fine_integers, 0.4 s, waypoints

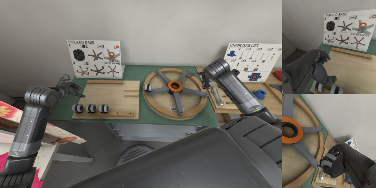R 319 -555 182, -22 -35 -91, 84 -54 0, 39, tips 15 20 124, 21 74 125, 4 74 125, -13 73 122, -28 70 110. L 526 191 168, 16 -43 -89, -94 -34 -1, 60, tips 15 -9 124, 21 -85 126, 4 -84 125, -12 -85 122, -28 -87 109. Base. Head -20 54. Camera 64 -27 649, 55 -20 -81, -34 -94 0
31931,-55535,18196,25326,13908,-5449,3937,1543,1967,12411,2086,7417,12535,378,7390,12522,-1267,7335,12183,-2762,7027,10950,52575,19132,16846,23095,-16216,5611,6008,1514,-939,12434,2113,-8466,12563,393,-8427,12549,-1234,-8475,12175,-2797,-8683,10946,0,0,0,-3499,9383

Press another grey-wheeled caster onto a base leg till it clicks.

30084,-59863,14022,26533,11920,-5824,2453,1721,6373,10606,2022,4828,11782,410,6018,12104,-1199,6661,12015,-2754,7013,10949,52580,19108,16852,23095,-16211,5619,6018,1556,-963,12437,2073,-8531,12558,396,-8445,12552,-1231,-8493,12176,-2794,-8679,10948,-9,9,2,-3491,9383
